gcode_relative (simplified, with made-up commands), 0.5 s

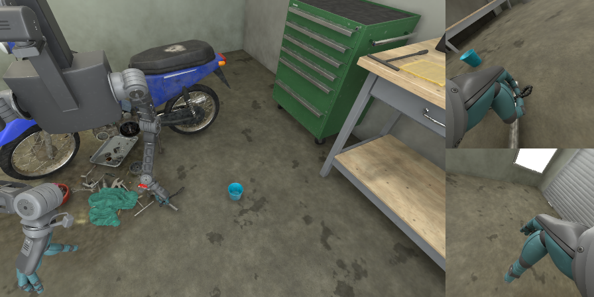R 633 -69 684, 0 10 -100, 67 -74 -7, 96, tips 15 -12 123, 21 106 124, 4 106 125, -13 107 122. L 126 201 60, 9 -13 -99, -60 -80 5, 0, tips 18 -35 106, 19 -56 108, 7 -45 63, -10 -43 56. Base. Camera 986 303 1370, -66 24 -72, 35 94 0

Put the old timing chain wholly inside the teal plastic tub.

T2 G91 G1 X-5.2 Y13.7 Z42.8 A-5.6 B-7.2 C-0.8 S0.0
